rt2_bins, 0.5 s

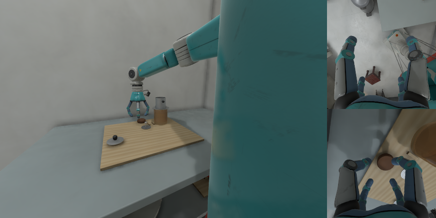R 543 -528 57, 0 1 -100, -66 75 1, 62, tips 0 -38 123, 38 0 124, 0 38 124, -38 0 123. L 410 87 306, 0 0 -100, 0 -100 0, 126, tips 0 73 123, 73 0 123, 0 -73 123, -73 0 123. Head -60 14. Camera 124 -81 231, 49 -84 -23, -87 -50 0

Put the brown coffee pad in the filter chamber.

0 128 128 127 128 128 128 129 128 128 128 128 128 128 128 128 128 128 128 128 128 128 128 128 128 128 0 128 128 128 128 128 128 128 128 128 128 128 128 128 128
